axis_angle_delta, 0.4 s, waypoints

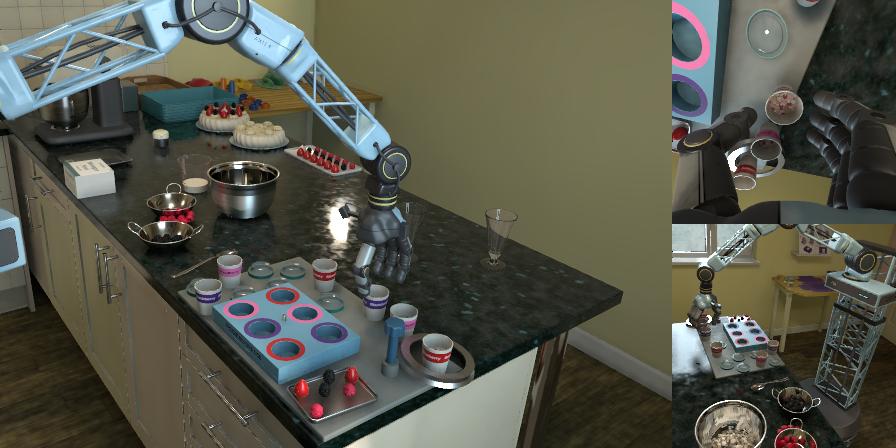R 820 -341 110, 3 0 -100, 100 4 3, 73, tips 0 -49 176, 30 47 178, 0 47 178, -30 47 178. Camera -228 -998 782, 73 55 -41, 61 -79 5

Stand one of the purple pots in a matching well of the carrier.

position: 0.0 0.0 -3.3; rotation: -0.44 -0.90 0.05 0.2; gripper: 7.3; thumb: 0.0 0.0 0.0; index: 0.0 0.0 0.0; middle: 0.0 0.0 0.0; ring: 0.0 0.0 0.0
